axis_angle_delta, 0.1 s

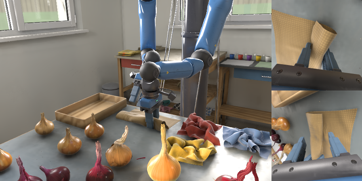R 465 -23 68, 61 0 -80, -80 -2 -61, 59. L 521 101 19, -9 0 -100, 100 2 -9, 32. Base. Camera 1262 589 452, -75 -58 -31, -60 80 -3

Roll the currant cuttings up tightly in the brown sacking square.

right position: 0.4 0.0 0.7; rotation: 0.03 1.00 0.00 9.1; gripper: 6.2
left position: 0.0 0.0 0.0; gripper: 3.2
